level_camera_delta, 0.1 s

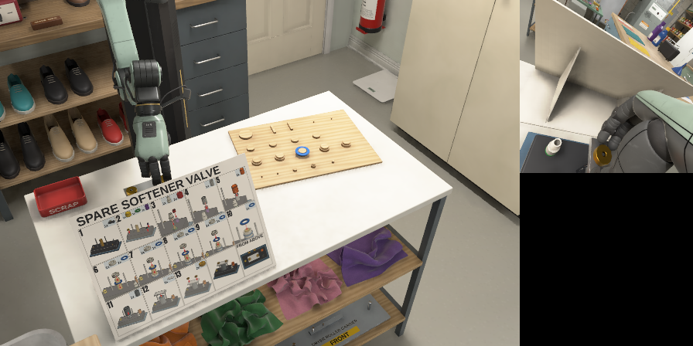R -257 886 1000, 1 100 1, 9 1 -100, 34, tips 19 29 149, 31 82 150, 8 83 150, -14 48 79. Base. Camera 1042, -1 66 75, 100 1 0

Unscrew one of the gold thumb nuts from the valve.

R501501500500541501500t500500500i500500500m500500500r500500501 B500500500
